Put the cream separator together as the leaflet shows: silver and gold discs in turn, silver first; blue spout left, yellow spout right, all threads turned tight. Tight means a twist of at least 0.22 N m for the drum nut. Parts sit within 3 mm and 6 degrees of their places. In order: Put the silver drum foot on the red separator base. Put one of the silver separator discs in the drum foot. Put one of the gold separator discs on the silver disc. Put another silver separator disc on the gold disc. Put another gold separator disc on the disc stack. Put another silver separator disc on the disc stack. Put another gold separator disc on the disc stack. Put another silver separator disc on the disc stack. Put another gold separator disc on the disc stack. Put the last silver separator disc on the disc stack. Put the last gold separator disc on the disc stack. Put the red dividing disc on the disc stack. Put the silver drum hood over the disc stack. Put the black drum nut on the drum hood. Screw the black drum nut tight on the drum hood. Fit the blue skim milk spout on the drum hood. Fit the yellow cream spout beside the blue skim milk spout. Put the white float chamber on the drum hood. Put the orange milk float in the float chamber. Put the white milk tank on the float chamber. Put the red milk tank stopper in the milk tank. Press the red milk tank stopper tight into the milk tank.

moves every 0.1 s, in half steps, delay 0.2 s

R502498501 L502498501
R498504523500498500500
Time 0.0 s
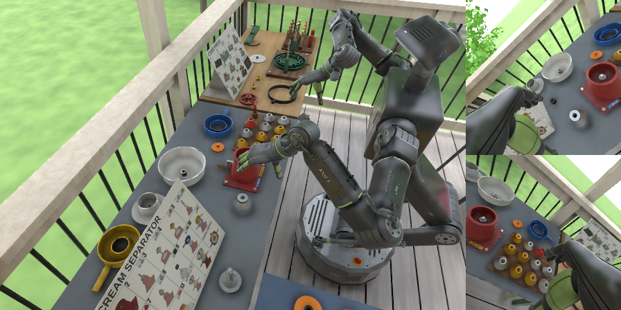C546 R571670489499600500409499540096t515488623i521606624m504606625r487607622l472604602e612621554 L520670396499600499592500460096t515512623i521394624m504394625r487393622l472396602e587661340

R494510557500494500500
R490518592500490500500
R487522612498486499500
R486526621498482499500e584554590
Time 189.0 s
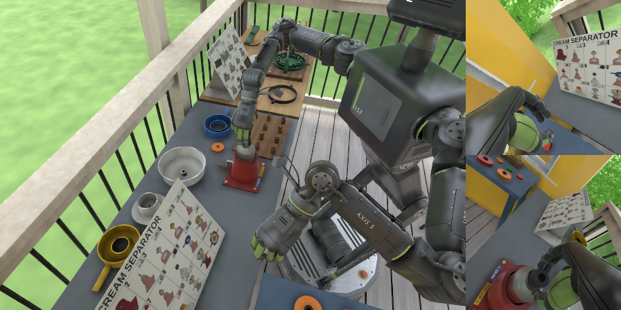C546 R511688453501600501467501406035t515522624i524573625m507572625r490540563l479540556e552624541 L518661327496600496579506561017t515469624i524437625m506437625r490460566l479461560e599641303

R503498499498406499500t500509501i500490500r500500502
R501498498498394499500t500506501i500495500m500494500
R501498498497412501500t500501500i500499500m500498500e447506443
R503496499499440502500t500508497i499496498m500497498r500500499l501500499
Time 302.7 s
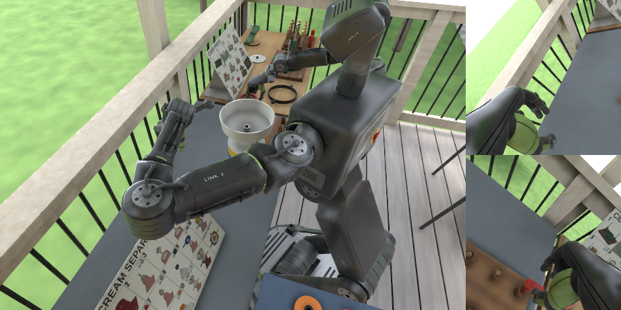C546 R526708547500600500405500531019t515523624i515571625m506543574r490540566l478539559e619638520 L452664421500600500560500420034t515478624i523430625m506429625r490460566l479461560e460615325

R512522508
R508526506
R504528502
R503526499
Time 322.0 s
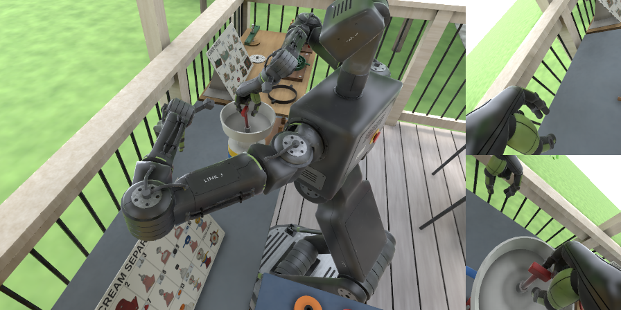C546 R510657453499600500407500538017t515525624i515570626m506543573r490541565l479538559e566610514 L452664421500600500560500420034t515478624i523430625m506429625r490460566l479461560e460615325

hold
R502494501
R500488500
R497478497m500500499
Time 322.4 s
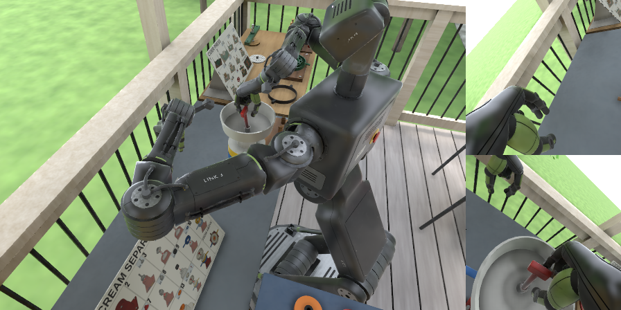C546 R510657453500600500407500538017t515525624i515570626m506543577r490540566l479538559e566610514 L451664421500600500560500420034t515478624i523430625m506429625r490460566l479461560e460615325

R496466489502504501500m500500498
R495460487502506501500
R498464486m500500498
R500474489
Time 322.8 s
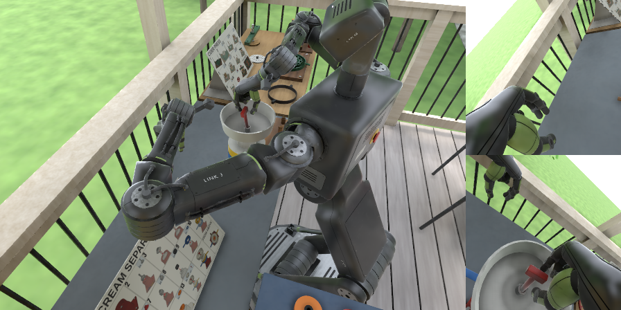C546 R509653452500600500408499539017t515525624i515569626m506544576r490540566l479538559e564607512 L452664421500600500560500420034t515478624i523430625m506429625r490460566l479461560e460615325

R502486495
hold
hold
Rt500504500i500494500
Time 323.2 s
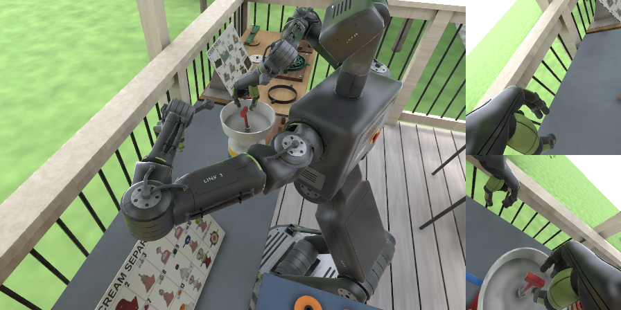C546 R508647450500600501409499540017t515525624i515569626m506544575r490540566l479538559e562604510 L451664421500600500560500420034t515478624i523430625m506429625r490460566l479461560e460615325

R503498499
Rt500504500i500494500
Rt500504500i501494500
Rt500504500i501494500
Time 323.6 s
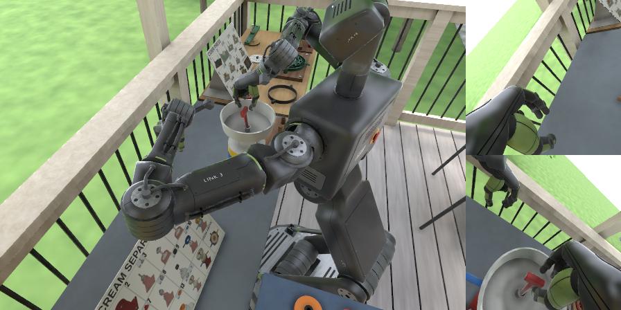C546 R508647450500600500408499540013t515527624i515565626m506544574r490540566l479538559e562604510 L452664421500600500560500420034t515478624i523430625m506429625r490460566l479461560e460615325

Ri501494500
Rt500504500i500494500
Rt500504500i500494500
Rt500504500i501494499
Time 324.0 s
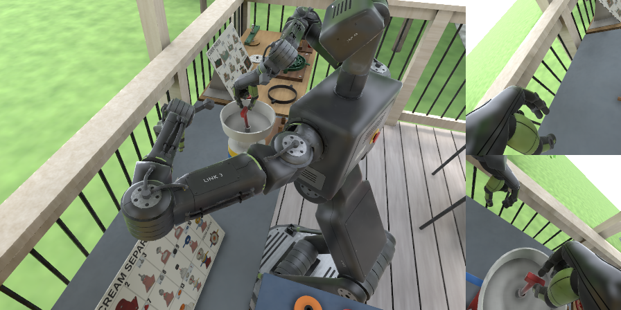C546 R508647450499600501408499540005t515532624i516558626m506544574r490540566l479538559e562604510 L452664421500600500560500420034t515478624i523430625m506429625r490460566l479461560e460615325

Rt500504500i501495499
Rt500504500
Rt500504500
Rt500504500
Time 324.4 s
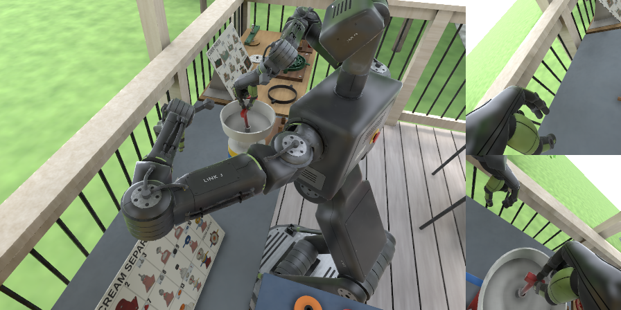C546 R508647450499600501408499540000t515536624i517551625m506544574r490540566l479538559e562604510 L452664421500600500560500420034t515478624i523430625m506429625r490460566l479461560e460615325

Rt500505500
Rt500502499i500498499
R502500501t501509497i502490497m500500497r500500497l500501498
R497502501t500505498i501494498l500500497
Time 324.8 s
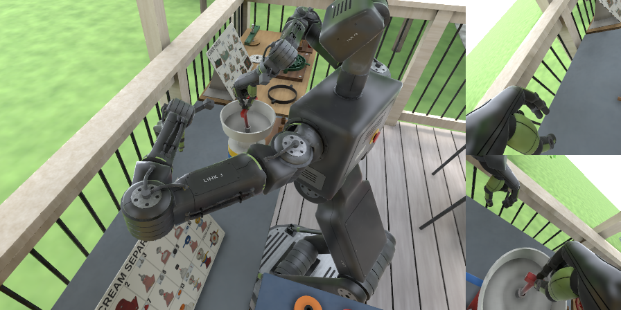C546 R508647450499600501408499540000t515539625i517552626m506544574r490540566l479538559e562604510 L452664421500600500560500420034t515478624i523430625m506429625r490460566l479461560e460615325

R496504500m500500497r500500497
R498504499i500497499m500500497r500501497l500501498
R500504500t500504499i499500500m500500499r500501499l500501499
R503504499i500501500r500500501l500501501
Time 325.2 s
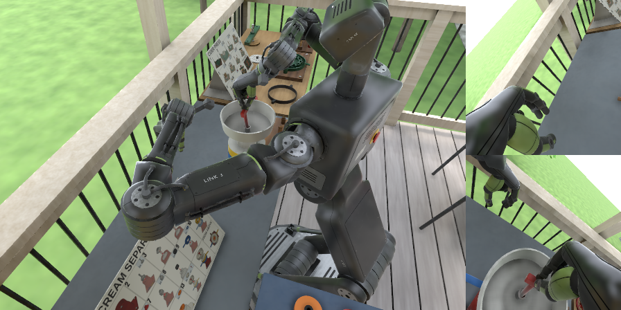C546 R507648450499600501408499540000t515539625i517549625m506544571r490540563l479539557e561604510 L452664421500600500560500420034t515478624i523430625m506429625r490460566l479461560e460615325

R504504500t501509497i501495498m500500502
Rt504530486i506473485m501500500r500500501l501500500
Rt503523490i504480490m500500499r500501498
Rt504528487i505475486m500500497l500500498
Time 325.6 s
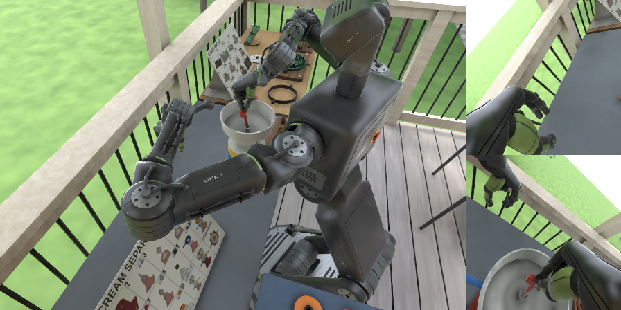C546 R507649450499600501408499540000t514539624i517550625m506544571r490540563l478540557e561605510 L452664421500600500560500420034t515478624i523430625m506429625r490460566l479461560e460615325

Rt510549465i512455462m500500497r500500497l500500498
R504504502t510549465m500500497r500500497l500500498
Ri512454460m500500497l501501498
Rt514535473i509466469m500500497r500501497l501501498
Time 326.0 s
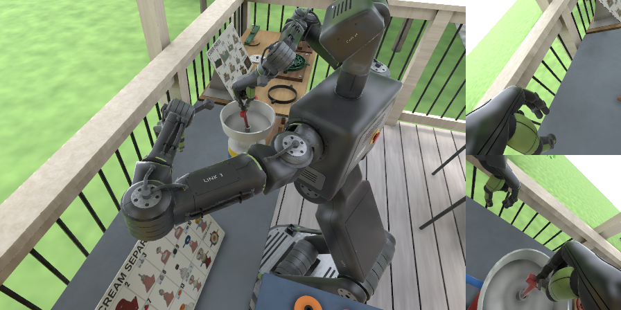C546 R507649450499600501408499540000t512542623i517549625m506544569r490541561l479540555e561605510 L451664421500600500560500420034t515478624i523430625m506429625r490460566l479461560e460615325

R506500501t511526481i502489490m500500499l500501498
R508502501t511524483i502490492r499501498l500501498
R509504504i502489490r499501498
R511504505t510520487i503489490m500498500l500501499
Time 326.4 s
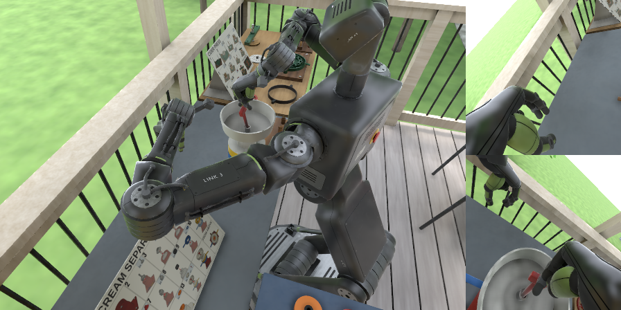C546 R507650450500600500408499540000t510561613i523522609m506548565r490542558l479541553e561605510 L451664421500600500560499420034t515478624i523430625m506429625r490460566l479461560e460615325

R511504505t510522483i504484484r500501499
R511506505t508519487i503488489m500499499r500501498l500501498
R511506505t506512492i502494496m500500498r500501498l500501498
R512506503t504505498i501501502m500501498r500501498
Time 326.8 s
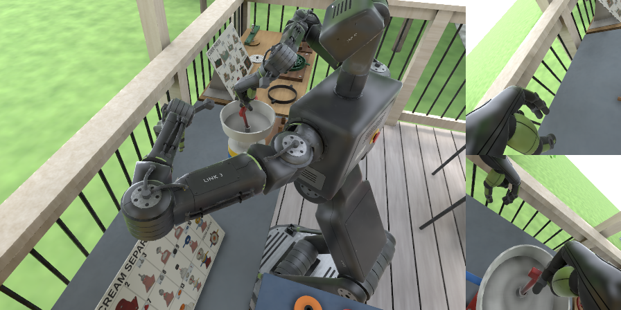C546 R508651451499600501408499540000t511563614i522524611m506550566r490542556l478542551e563606511 L452664421500600500560500420034t515478624i523430625m506429625r490460566l479461560e460615325

R510506502t503497502i501506505m500501498r500501498l499501498
R510506502t502490506i501510506r500501498
Rt501482508i500515507m500501498r500501498
R506506501499500497500t500479509i500517508m500498499r500501501l501499501
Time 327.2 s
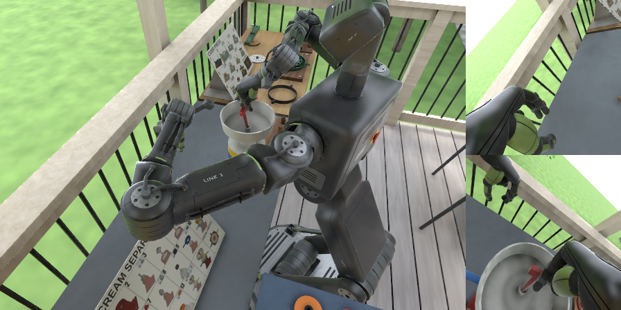C546 R510651451499600501408498540000t512564612i521530616m505552566r490544554l478543549e564607512 L451664421500600500560500420034t515478624i523430625m506429625r490460566l479461560e460615325

R506506501i502516507m501497501r500499503l502498503
Rt501480509m501496502r500499505l502498505
Rt500482508m501496502r500498505l501498504
Rt501487508i501504502m500496501r500499504l501499503
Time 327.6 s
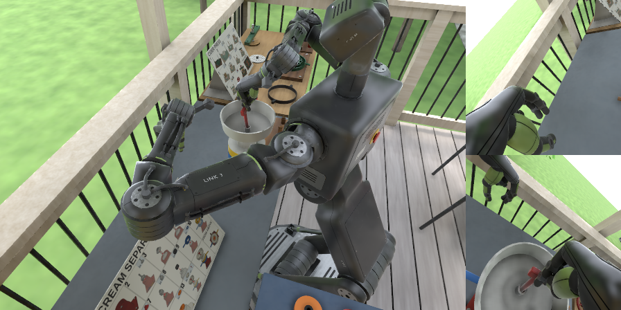C546 R510651452498600500409498540000t511560613i520541622m506550566r490544554l478543549e564607512 L452664421500600500560500420034t515478624i523430625m506429625r490460566l479461560e460615325

Rt504504500i505484491l500499502
Rt507519489i508470475m500498500l500500501
R504498502500500500500t509524483i510468469m500499499r500500498l500501499
R504496500t510524483i508474474m500500499l500501498
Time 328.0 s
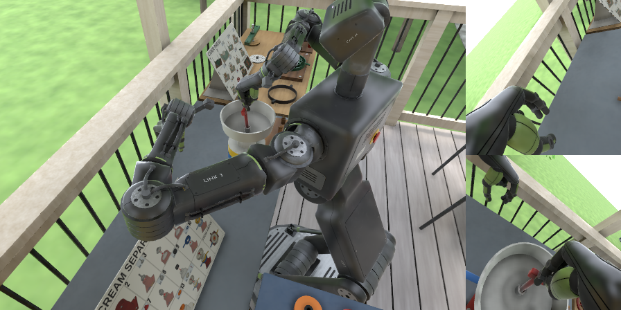C546 R510651452498600500409498540000t510559613i520538621m506546567r490542560l479541554e564607512 L452664421500600500560500420034t515478624i523430625m506429625r490460566l479461560e460615325

R504492500499500497500i504488489r500501497
R505486498t510522484i502492493l500500498
R503478499t509520487i502491493m500499500
R499480497t505509495i501500500m500497502r500499501l501499501
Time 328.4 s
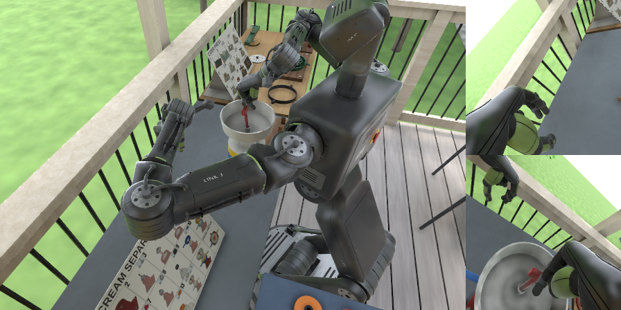C546 R510650452499600500408499540000t510563612i523522608m506549566r490542558l478541552e564606512 L452664421500600500560499420034t515478624i523430625m506429625r490460566l479461560e460615325

R497486497t502488506i497520511m500495505r500498504l501499504
Rt499472510i496534514m500496504r500498508l500499505
R500496500t498471509i496536514m500496506l500499504
R502498501m500498504
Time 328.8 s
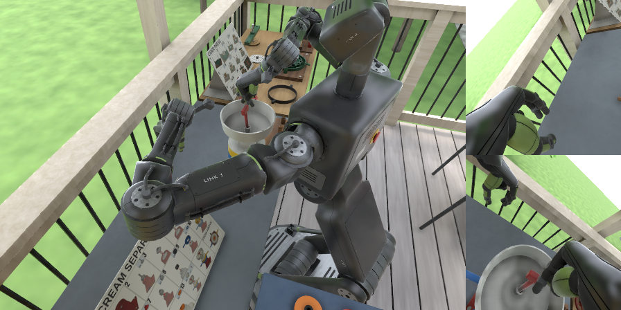C546 R510647451500600500408500540000t511562613i522526613m506549568r490542558l479540553e564604511 L452664421500600500560500420034t515478624i523430625m506429625r490460566l479461560e460615325

Rm500498503r500500502l500500502
Rt503496501r500500502l500500502
Rt516504501i499509501m500499507
Rt540519494i500543497m499509530r499499516l501499505
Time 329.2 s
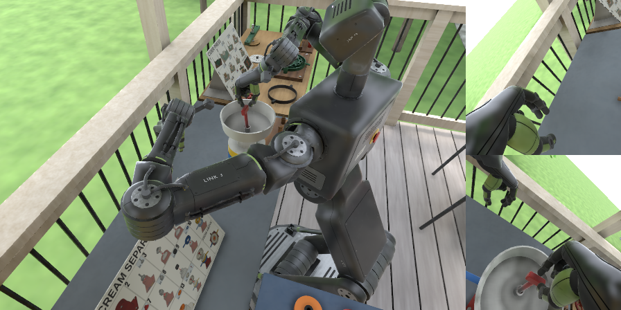C546 R509647451500600500408500540004t509534622i518561626m506544574r490540565l478540557e564604511 L452664421500600500560500420034t515478624i523430625m506429625r490460566l479461560e460615325

Rt551537479i505564486m497551550r496525548l497506530
Rt540550463i509565474m498596531r492576548l487542545
Rt509554456i509540476m500596500r493598519l479577525
Rt495539467m501559480r496578488l481573501
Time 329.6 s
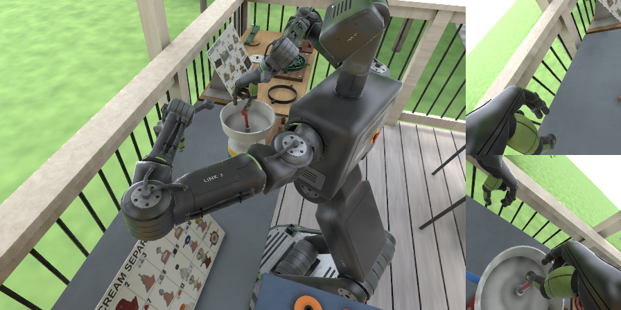C546 R509647451500600500408500540013t547549618i518600625m505553606r490540585l481539567e564604511 L452664421500600500560500420034t515478624i523430625m506429625r490460566l479461560e460615325

Rt495519482l494536490
Rt496503498i497492507m500501499l499510493
Rt497486510i491463523m499463518r501481512l501496503
Rt489472515i491431526m500414506r503434515l507465511
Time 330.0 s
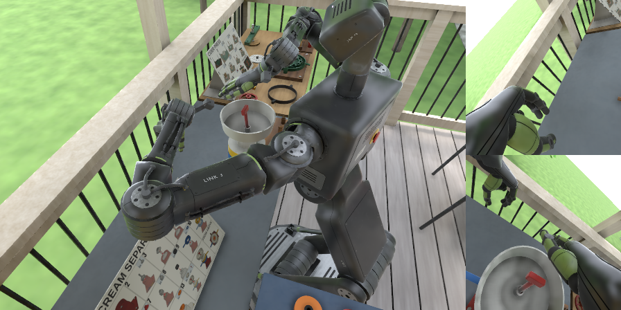C546 R509647451500600500408500540027t560602574i527640602m504648608r483638604l458615593e564604511 L452664421500600500560500420034t515478624i523430625m506429625r490460566l479461560e460615325

Rt478460510i495419514m502405471r506406483l516430493
Rt468455497i499446502m503435453r506423454l517432466
Ri500475497m502477463r504464453l507460457
Rt485481496l504491473
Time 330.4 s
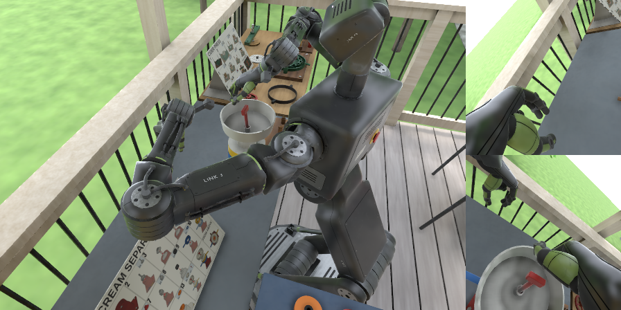C546 R509647451500600500408500540000t548578588i517577629m504566615r486575617l471578604e564604511 L452664421500600500560500420034t515478624i523430625m506429625r490460566l479461560e460615325

Rt493494497i500497499m500499494r501499493l504500491
Rt497497498i500495499m500500496r500501495l501500497
R504504502
R505508504t499499499
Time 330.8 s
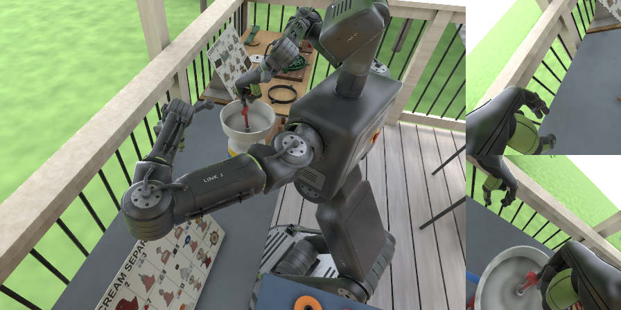C546 R509647451500600500408500540000t523546582i517552626m506543577r490539570l476539562e564604511 L452664421500600500560500420034t515478624i523430625m506429625r490460566l479461560e460615325

R505508504
R504506502
R504504500
R504504500
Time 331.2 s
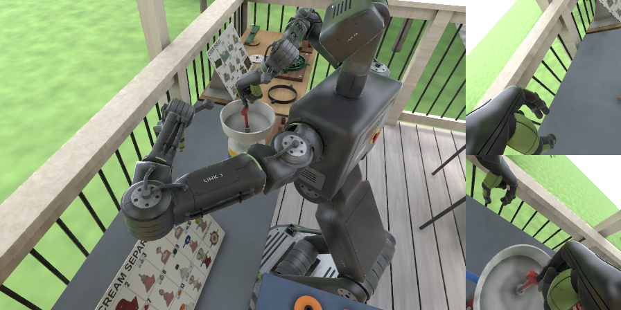C546 R509648452500600500408500540000t521544580i517547624m506544575r490540566l477538560e564605512 L452664421500600500560500420034t515478624i523430625m506429625r490460566l479461560e460615325

hold
hold
Ri500503501
R504504500
hold
Ri499504501
R502498501500500500500
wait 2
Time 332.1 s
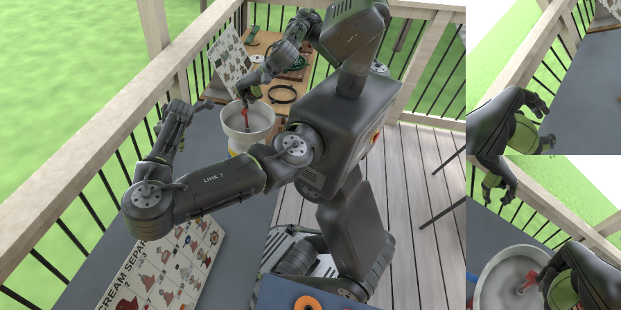C546 R509649452499600500409499540000t521544580i518546624m506544575r490540566l477538560e564605512 L452664421500600500560500420034t515478624i523430625m506429625r490460566l479461560e460615325

R498498504i500502501
R495498506
Ri500501500
hold
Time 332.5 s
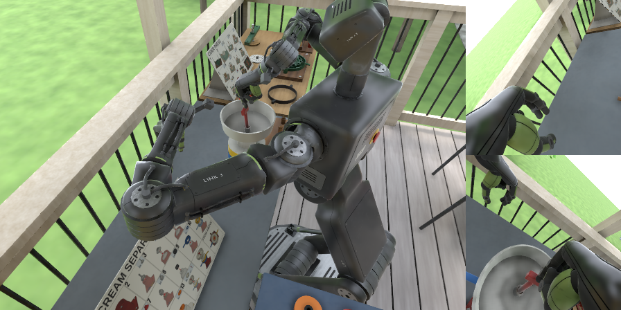C546 R509648452499600500408499540000t521544580i517547624m506544575r490540566l477538560e564606512 L452664421500600500560500420034t515478624i523430625m506429625r490460566l479461560e460615325

hold
R504500500i500499500
R504504500i500498500
R504506502i500499500
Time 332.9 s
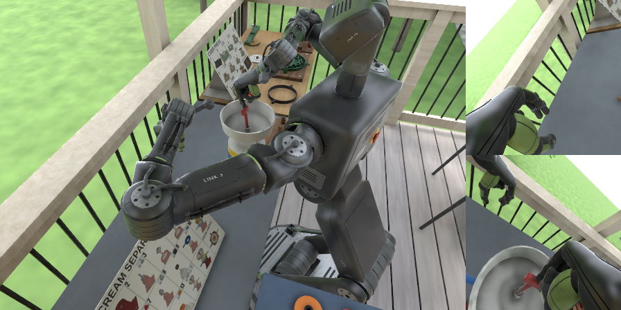C546 R508649453499600500409499540000t521544580i517548624m506544575r490540566l477538560e564606512 L452664421500600500560500420034t515478624i523430625m506429625r490460566l479461560e460615325

R504506502i500501500
R504506500
R504504500
hold
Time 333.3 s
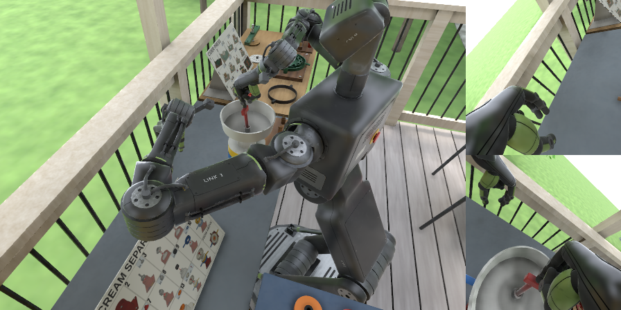C546 R508649453499600500409499540000t521544580i518546624m506544575r490540566l477538560e565606512 L452664421500600500560500420034t515478624i523430625m506429625r490460566l479461560e460615325

Ri499503501
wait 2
Ri499504501
R506506501
R509506500
R511506500501500498500i499505502
R513506499
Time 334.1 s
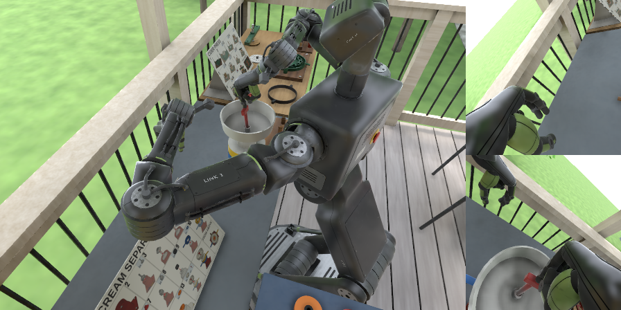C546 R508649453499600500409499540000t521544580i518546624m506544575r490540566l477538560e565606512 L452664421500600500560500420034t515478624i523430625m506429625r490460566l479461560e460615325

R515506500
R515508500i499504501
R513508499
R511508500
